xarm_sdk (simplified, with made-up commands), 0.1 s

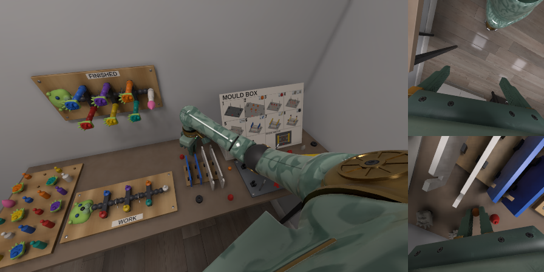R 539 -274 28, 0 1 -100, -42 91 0, 15. L 252 436 130, 1 -2 -100, -99 13 -2, 110. Base. Head -36 44. Camera 132 -48 579, 58 -42 -70, -59 -81 0
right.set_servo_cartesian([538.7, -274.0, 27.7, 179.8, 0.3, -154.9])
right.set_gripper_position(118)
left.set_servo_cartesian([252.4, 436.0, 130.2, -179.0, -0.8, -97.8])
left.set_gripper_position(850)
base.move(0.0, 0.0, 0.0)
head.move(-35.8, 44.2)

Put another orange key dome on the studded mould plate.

right.set_servo_cartesian([528.1, -278.3, 70.4, 179.7, 0.2, -154.9])
right.set_gripper_position(78)
left.set_servo_cartesian([252.0, 436.0, 130.4, -179.0, -0.8, -97.8])
base.move(0.1, 0.0, 0.0)
